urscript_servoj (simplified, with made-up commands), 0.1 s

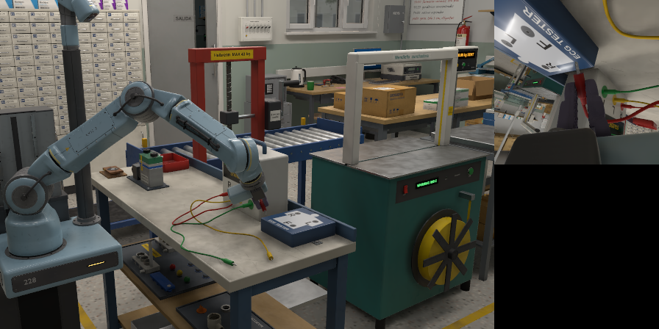R joints -66 49 -36 78 46 77 14, 438 541 103, -20 52 -83, -49 -79 -37, 11. Torso joints 507. Base. Camera 1550 -263 587, -80 54 -26, 56 83 0
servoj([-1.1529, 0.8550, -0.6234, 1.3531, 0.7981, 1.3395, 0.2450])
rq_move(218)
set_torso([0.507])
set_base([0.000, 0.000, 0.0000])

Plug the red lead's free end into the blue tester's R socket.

servoj([-1.1249, 0.9178, -0.6061, 1.2750, 0.9689, 1.4099, 0.4156])
rq_move(253)
set_base([0.000, 0.000, -0.0004])
